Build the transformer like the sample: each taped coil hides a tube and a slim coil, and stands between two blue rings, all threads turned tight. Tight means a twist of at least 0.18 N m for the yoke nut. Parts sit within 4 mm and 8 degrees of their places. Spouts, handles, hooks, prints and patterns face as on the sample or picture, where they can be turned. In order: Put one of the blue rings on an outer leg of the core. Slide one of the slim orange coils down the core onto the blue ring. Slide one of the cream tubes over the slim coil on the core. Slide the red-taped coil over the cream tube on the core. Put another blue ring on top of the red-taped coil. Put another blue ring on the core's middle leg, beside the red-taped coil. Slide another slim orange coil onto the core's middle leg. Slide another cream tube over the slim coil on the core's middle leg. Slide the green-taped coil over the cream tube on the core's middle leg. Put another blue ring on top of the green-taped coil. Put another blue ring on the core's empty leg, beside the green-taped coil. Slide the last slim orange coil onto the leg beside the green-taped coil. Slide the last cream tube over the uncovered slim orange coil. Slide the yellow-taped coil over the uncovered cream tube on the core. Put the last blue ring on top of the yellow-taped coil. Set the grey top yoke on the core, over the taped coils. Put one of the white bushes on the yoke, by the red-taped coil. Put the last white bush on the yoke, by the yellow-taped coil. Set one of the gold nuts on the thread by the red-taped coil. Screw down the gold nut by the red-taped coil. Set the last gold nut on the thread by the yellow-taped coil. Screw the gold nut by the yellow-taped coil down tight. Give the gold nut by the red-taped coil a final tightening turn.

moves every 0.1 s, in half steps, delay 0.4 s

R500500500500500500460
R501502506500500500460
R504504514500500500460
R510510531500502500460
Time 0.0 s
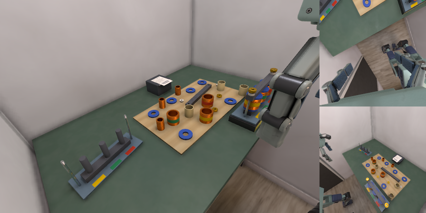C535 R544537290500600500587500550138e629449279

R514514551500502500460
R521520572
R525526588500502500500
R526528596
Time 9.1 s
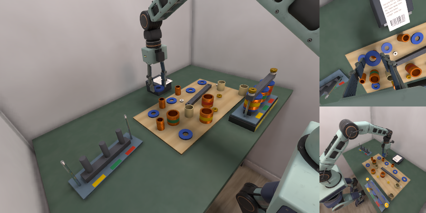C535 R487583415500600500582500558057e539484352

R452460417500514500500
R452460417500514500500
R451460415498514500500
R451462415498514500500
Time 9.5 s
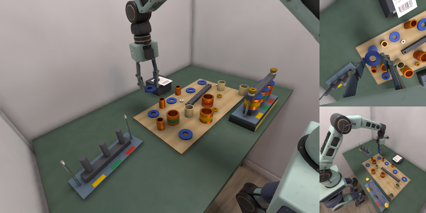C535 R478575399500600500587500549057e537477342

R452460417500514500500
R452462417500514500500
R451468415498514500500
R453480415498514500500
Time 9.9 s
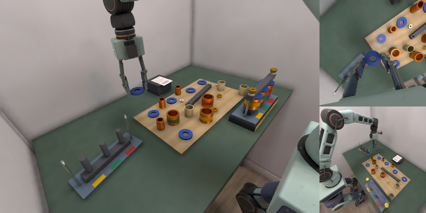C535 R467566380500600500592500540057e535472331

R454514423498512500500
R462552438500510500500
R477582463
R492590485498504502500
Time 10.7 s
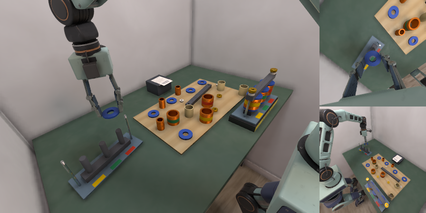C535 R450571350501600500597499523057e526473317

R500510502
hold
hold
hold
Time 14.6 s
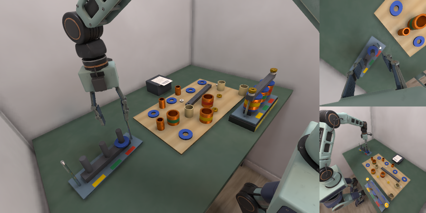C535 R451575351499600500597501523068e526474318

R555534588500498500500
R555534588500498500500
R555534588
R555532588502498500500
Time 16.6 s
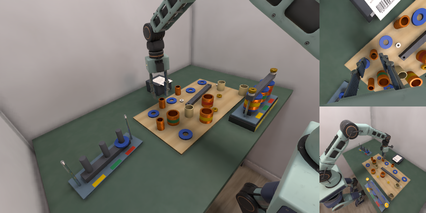C535 R490594414500600500596500528049e537485351

R500520500
hold
hold
R500500500500500500479
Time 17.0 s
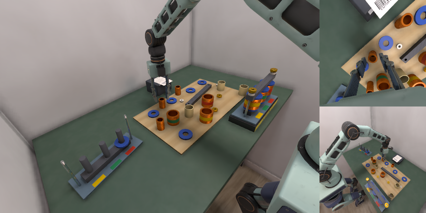C535 R491600414500600500596500528049e536487352

hold
hold
hold
hold
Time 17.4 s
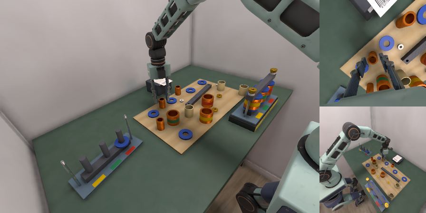C535 R491602414500600500596500528049e536488353

hold
R500498500
R500490500
R500476500
R498452498
R495430493
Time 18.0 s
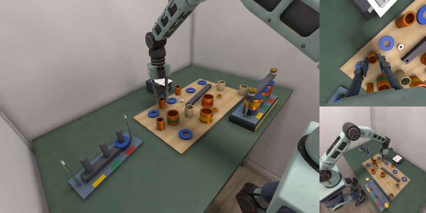C535 R491602414500600500596500528034e536488353

R485414478
R475408461
R462420440
R453438425500502500500
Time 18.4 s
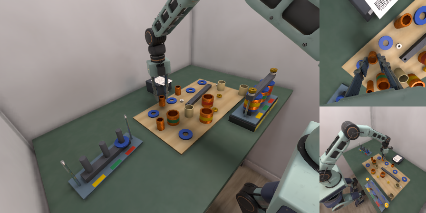C535 R491597414500600500596500528034e537486352

R447454416500504500500
R445464412
R443466410498502500500
R443466410498504498500
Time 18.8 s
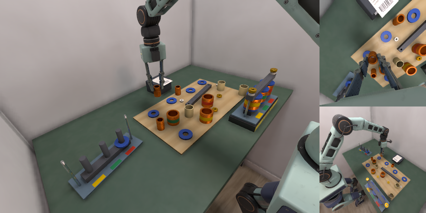C535 R486578406500600500596500528034e539477343

R443466410
R443466410500502500500
R443470410500502502500
R445480410
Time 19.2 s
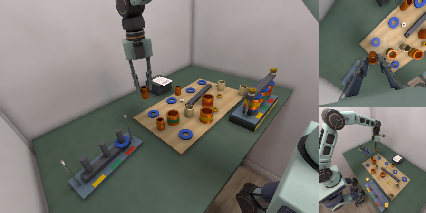C535 R473569387500600501597500526034e536471332

R448512418498502500500
R455546429498504500500
R470566455
R487566479
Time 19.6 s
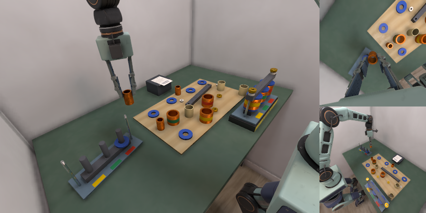C535 R461562367500600501597500524034e533469323

R497550494
R500530498
R502514500
hold
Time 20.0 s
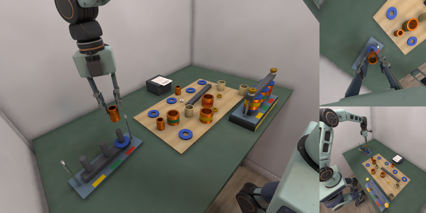C535 R451570352500600500598500522034e527472318

hold
hold
R500502500
R500508502
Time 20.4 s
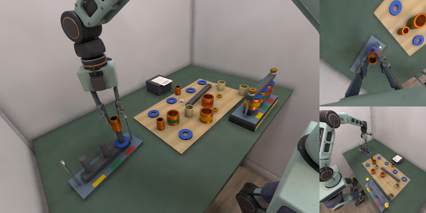C535 R451578351500600500598500522034e525474319

R500514502
R500516500
R500522500
R500528500
R500536500
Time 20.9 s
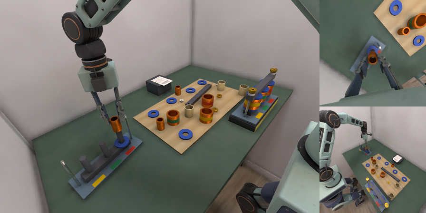C535 R451579351500600500598500522034e525475319

R502542500
R500542500
R500534500
R500522500
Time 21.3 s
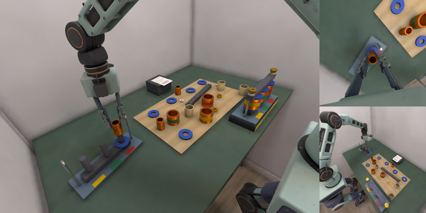C535 R451584351500600500598500522034e523477319

R500514500
R500506500
hold
hold
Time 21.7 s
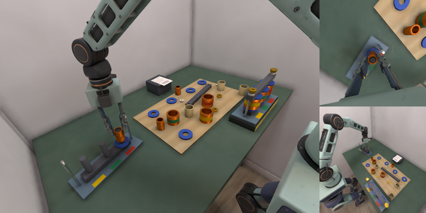C535 R451593351500600500598500522034e521480320

R502502500500500500511
hold
R500502500
hold
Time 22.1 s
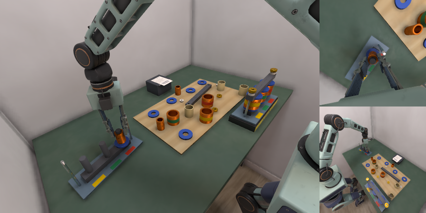C535 R451594351500600500598500522034e520480321

R500494500
R500484500
R500466500
R500446500
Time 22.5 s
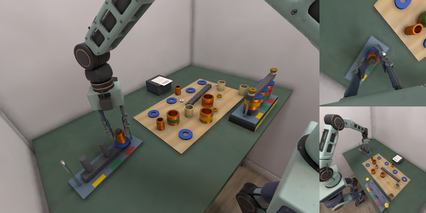C535 R451595351500600500598500522045e520480321

R502424500
R502406502
R515404510
R541416523
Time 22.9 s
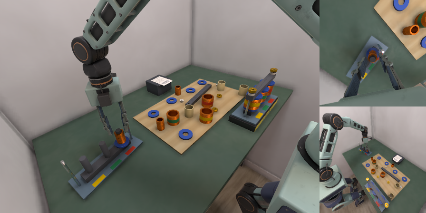C535 R451589351500600500598500522045e521479320

R565444538500498498511
R581486549
R587516554500498500500
R589530552500498500500
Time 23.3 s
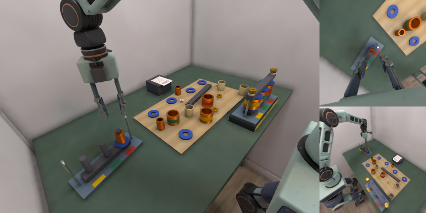C535 R453570353499600500598501522045e528472318

R591534551500498498500
R587536552500498498500
R587536552
R589534552500498500500
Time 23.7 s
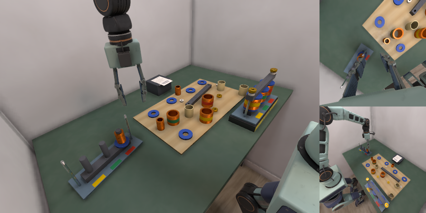C535 R471568363499600500597501524056e539464320

R589534552
R589536553500498500500
R587536552
R587540550502498498500
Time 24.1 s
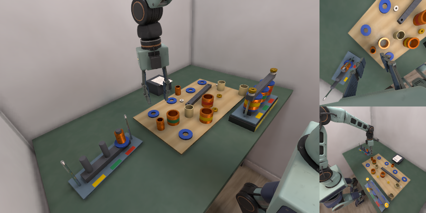C535 R491575374500600500597500525056e546461323

R576542543
R561542535500498498500
R539538521
R515530510
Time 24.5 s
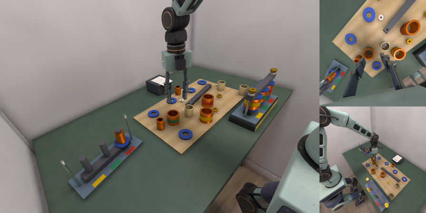C535 R511584386499600500596501526056e552461329

R502518502502500500500
hold
R500502498
hold
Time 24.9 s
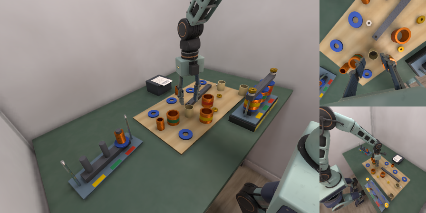C535 R522592392500600499596500528056e554463336

R500500500
R500504500
R500512500
R502522498
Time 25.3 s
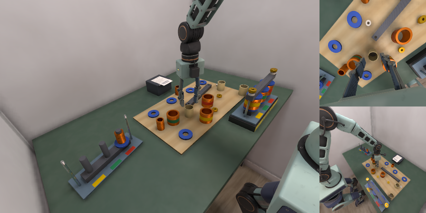C535 R522594392500600500596500528056e553464337

R502532498
R500534500
R500526500
R500514500
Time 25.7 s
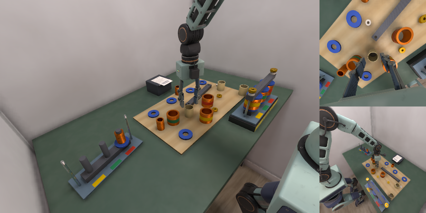C535 R522596392500600500596500528056e553465337

hold
hold
R500500500500500500481
hold
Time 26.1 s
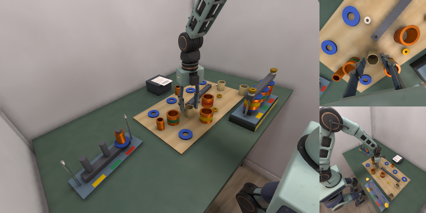C535 R522602392500600500596500528056e551467340

hold
hold
hold
hold
R500498500
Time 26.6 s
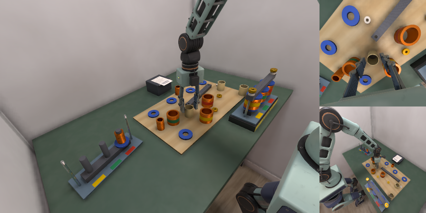C535 R522602392500600500596500528050e551468341

R500490500
R500476500
R498456500
R494438497
R480422488
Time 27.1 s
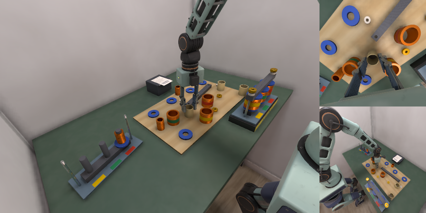C535 R522602392500600500596500528041e551468341

R463412478
R444422467
R428438458498502500500
R415454452
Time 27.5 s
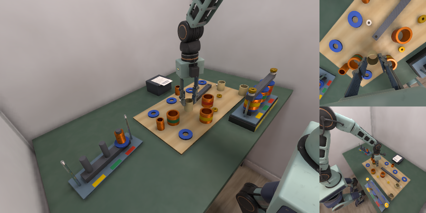C535 R521591392500600500596500527041e554464336

R411466448500502500500
R409472449500502500500
R409472449500502500500
R411470448
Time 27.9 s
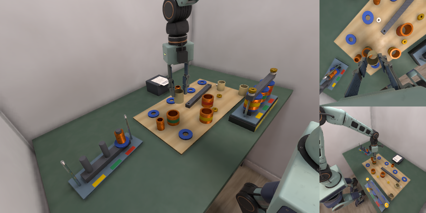C535 R508575384500600500596500527041e555459327

R411470447498502502500
R409472447498504502500
R411474448
R409478447500502500500
